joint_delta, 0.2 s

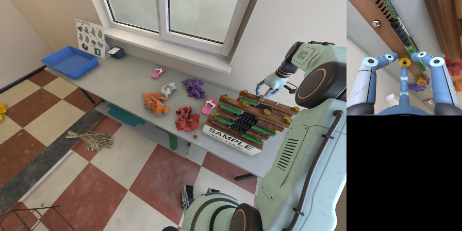R joints 21 44 59 3 70 -117, 585 -226 253, 0 0 -100, -10 100 0, 35, tips 0 -25 147, 22 13 146, -22 13 147. Torso joints 277. Base. Camera 42 220 774, 54 8 -84, 14 -99 0

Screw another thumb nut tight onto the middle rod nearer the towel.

R500500500499499206490t500505500i494496500m505497500 B500500500
